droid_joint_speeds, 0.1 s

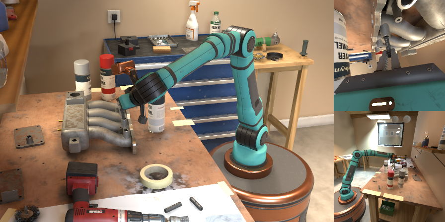R joints -40 19 80 -50 94 105, 747 355 1002, 37 -69 -62, 88 47 0, 10. Base. Camera 819 1645 1614, -16 -88 -44, -99 17 2

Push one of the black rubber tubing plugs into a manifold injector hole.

[-0.04, 0.02, 0.04, -0.14, 0.03, 0.05, 1.00, 0.000, 0.000, 0.00]
